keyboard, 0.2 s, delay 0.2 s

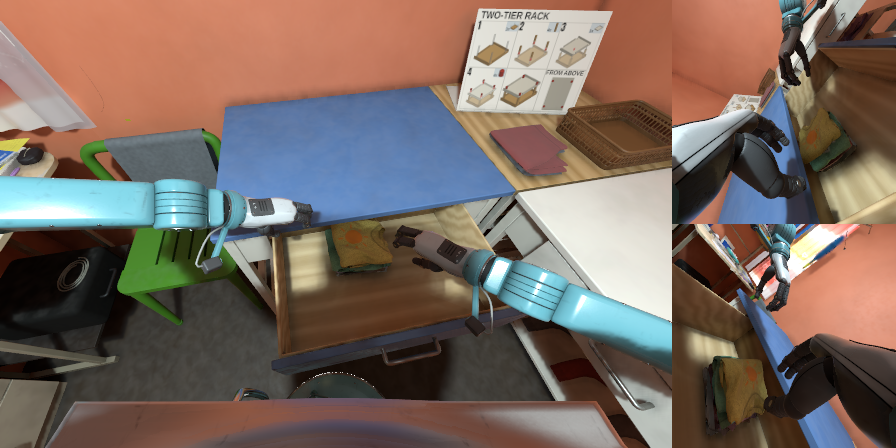R 160 474 257, -22 87 43, -71 -45 55, 41, tips 15 19 124, 21 75 126, 4 75 126. L -101 442 300, 11 95 30, -93 20 -29, 51, tips 15 -14 124, 21 -80 125, 4 -80 125. Base. Head 0 55. Camera 1290, 0 82 57, 100 0 0

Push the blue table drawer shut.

R> a5 r11 s9 i3 e4 j5 z3 L> a3 r4 q2 l1 z8
